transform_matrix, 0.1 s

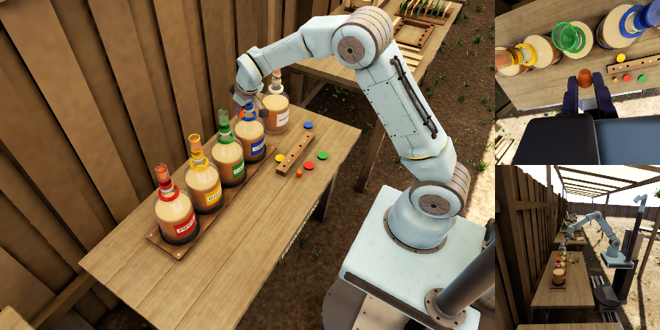R 668 -25 369, 34 -2 -94, -5 -100 0, 21. Base. Camera 146 667 1050, 39 -55 -74, -83 -56 -3
matrix: 0.941 -0.046 0.335 0.668 -0.043 -0.999 -0.015 -0.025 0.336 0.000 -0.942 0.369; gripper: 0.021
base: 0.000 0.000 0.000

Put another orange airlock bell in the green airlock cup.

matrix: 0.941 -0.040 0.337 0.710 -0.038 -0.999 -0.014 -0.016 0.337 0.000 -0.941 0.383; gripper: 0.015
